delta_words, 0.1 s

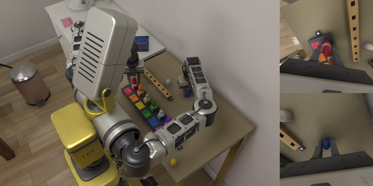R 191 945 786, 0 100 1, 99 0 15, 23. L -84 885 837, 0 100 0, 100 0 2, 36. Base. Camera 962, -5 76 65, 100 6 0

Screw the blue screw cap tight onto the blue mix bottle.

R down 1 tipaway 0 close 23 L right 1 near 1 ccw 28 B500500500
